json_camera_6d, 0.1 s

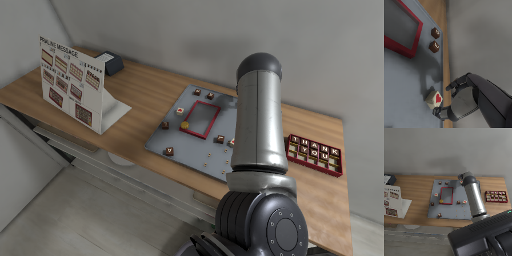R 235 -137 848, 21 50 84, -40 -74 54, 27, tips 12 12 105, 12 67 106, 6 36 62, -8 34 56. Base. Head -46 52. Camera 1426, 0 -62 -78
{"arm": {"position": [0.235, -0.137, 0.848], "rotation": [-0.894, 0.446, -0.046, -0.398, -0.742, 0.539], "gripper": 0.027, "thumb": [0.012, 0.012, 0.105], "index": [0.012, 0.067, 0.106], "middle": [0.006, 0.036, 0.062], "ring": [-0.008, 0.034, 0.056]}, "base": [0.000, 0.000, 0.000], "head": [-0.801, 0.900]}

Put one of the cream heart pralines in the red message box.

{"arm": {"position": [0.236, -0.133, 0.851], "rotation": [-0.894, 0.446, -0.046, -0.398, -0.742, 0.539], "gripper": 0.022, "thumb": [0.012, 0.017, 0.105], "index": [0.012, 0.061, 0.106], "middle": [0.006, 0.037, 0.062], "ring": [-0.008, 0.034, 0.055]}, "base": [0.000, 0.000, 0.000], "head": [-0.800, 0.900]}
